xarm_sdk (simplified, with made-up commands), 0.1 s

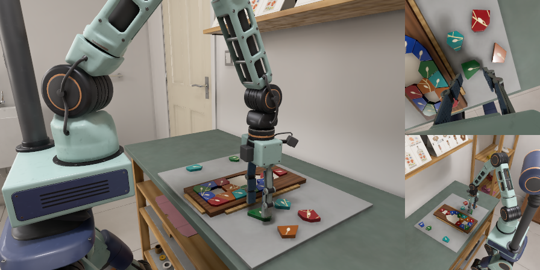R 410 -150 57, 0 0 -100, -14 -99 0, 60. Base. Camera -7 -606 419, 46 84 -27, 87 -49 -3
arm.set_servo_cartesian([409.9, -149.8, 56.8, -179.9, 0.0, -7.8])
arm.set_gripper_position(368)
base.move(0.0, 0.0, 0.0)

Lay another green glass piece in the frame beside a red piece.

arm.set_servo_cartesian([409.9, -149.8, 51.8, -179.9, 0.0, -7.7])
base.move(-0.1, -0.1, 0.0)
